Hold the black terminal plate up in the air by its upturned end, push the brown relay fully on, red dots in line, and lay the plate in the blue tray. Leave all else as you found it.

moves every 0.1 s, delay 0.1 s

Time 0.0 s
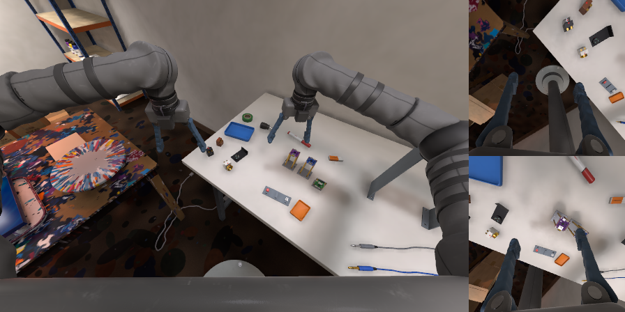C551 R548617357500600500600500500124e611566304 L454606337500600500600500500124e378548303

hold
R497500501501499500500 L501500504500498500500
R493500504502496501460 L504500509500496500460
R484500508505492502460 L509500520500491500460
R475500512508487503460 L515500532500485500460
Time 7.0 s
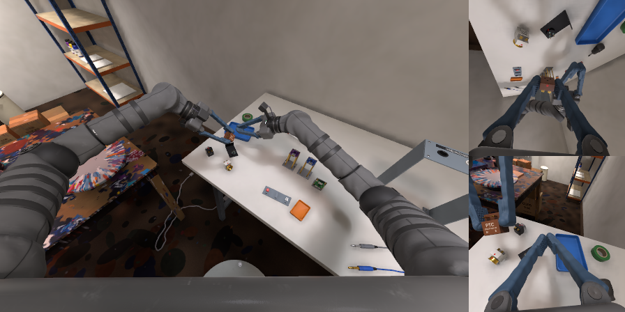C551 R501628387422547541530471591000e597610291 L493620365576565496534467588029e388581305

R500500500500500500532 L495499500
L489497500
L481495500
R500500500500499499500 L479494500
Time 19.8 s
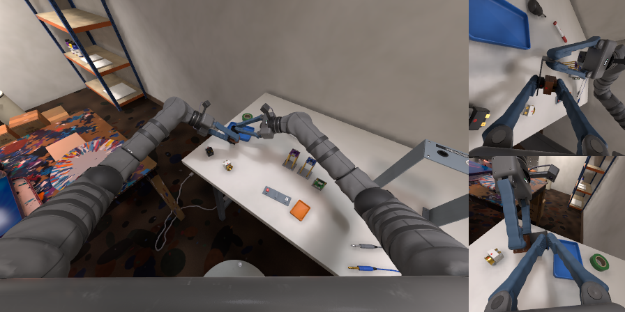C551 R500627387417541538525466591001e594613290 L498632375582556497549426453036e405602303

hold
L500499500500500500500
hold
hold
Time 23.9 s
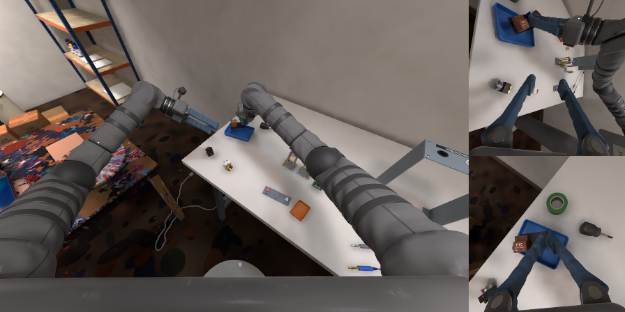C551 R510641414494588547599500513001e559595313 L476618375583555496547425453052e392594301

hold
R500500500500501500500
hold
hold
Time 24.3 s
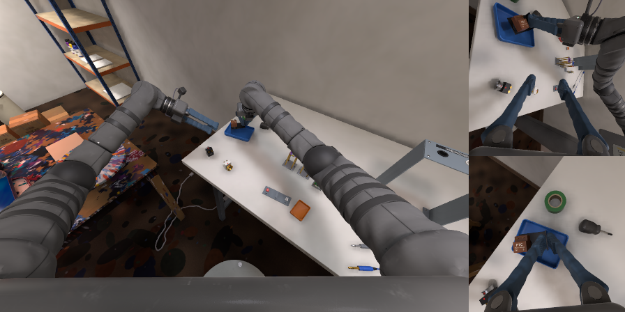C551 R510642414495589546599500511001e557594313 L476618375583555496547425453052e392594301

R500502500
R500506500
R499513500
R499518500
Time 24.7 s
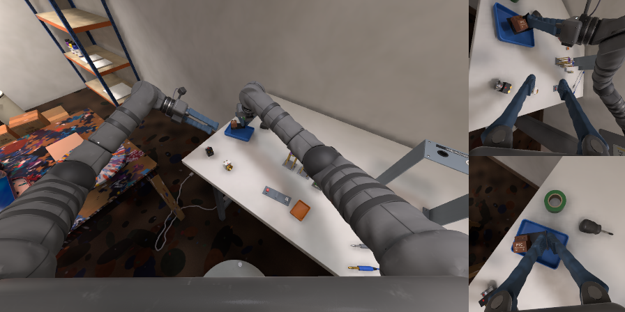C551 R510643414495589546599500511001e557594313 L476618375583555496547425453052e392594301

R499522500
R499522500
R499518500
R499512500
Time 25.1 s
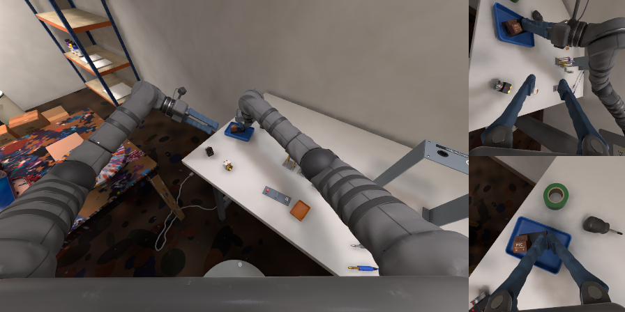C551 R510650414495589546599500511001e556596312 L476618375583555496547425453052e392594301

R500506500
hold
hold
hold
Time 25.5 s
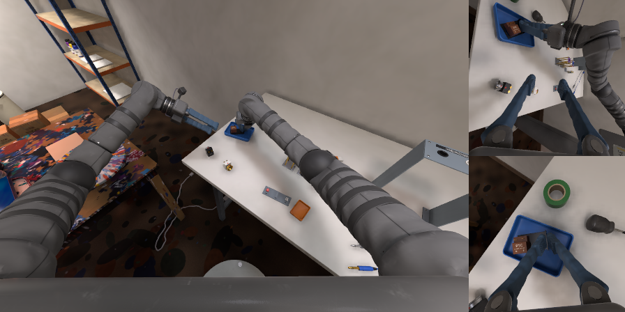C551 R510653414495588546599500511001e555597312 L476618375583555496547425453052e392594301

R501501500500501500512
hold
hold
hold
hold
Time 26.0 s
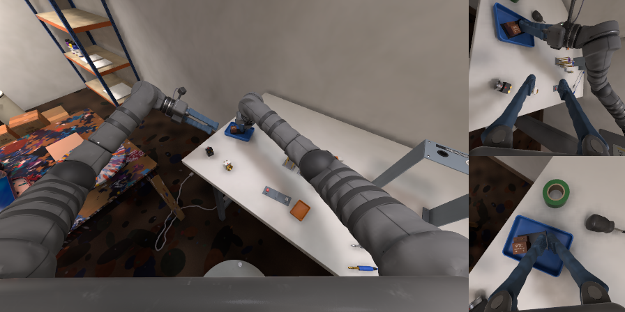C551 R510653414495588546600500510009e555597312 L476618375583555496547425453052e392594301

hold
R499499499
R500496498
R500491495
R501481491
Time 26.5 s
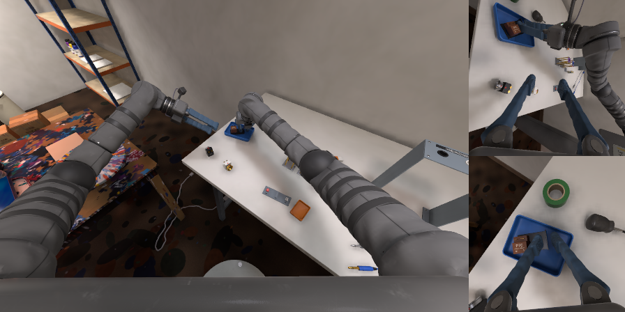C551 R510653414495588546600500510018e556597312 L476618375583555496547425453052e392594301

R501470487500500500522
R501461484
R502456484
R501455485e511494503
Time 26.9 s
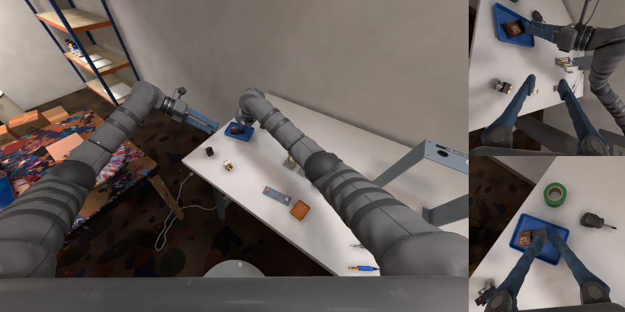C551 R510644410495588547600500510018e560599311 L476618375583555496547425453052e392594301

R501458488
R500468491
R500478494
R500488496
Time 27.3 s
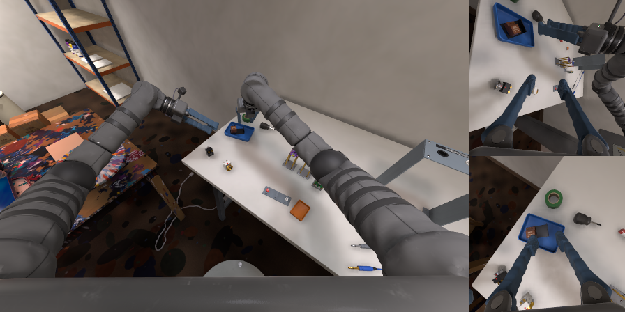C551 R511630405495588547600500510040e563597312 L476618375583555496547425453052e392594301

R500494499
hold
hold
hold
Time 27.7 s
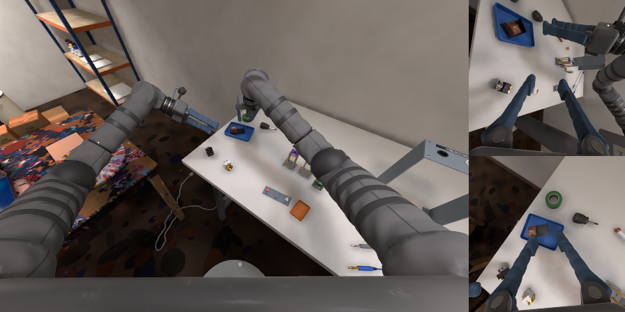C551 R511627405495588547600500510040e563596312 L476618375583555496547425453052e392594301

hold
hold
hold
hold
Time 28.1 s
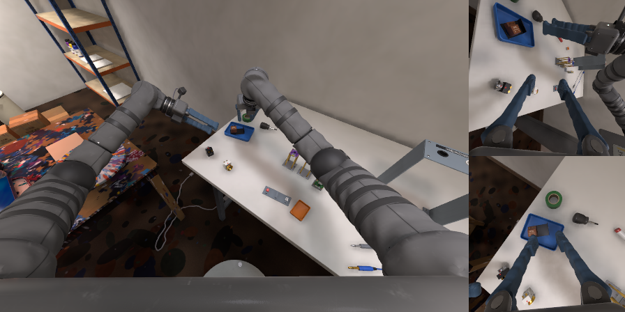C551 R511627405495588546600500510040e563596312 L476618375583555496547425453052e392594301

hold
hold
hold
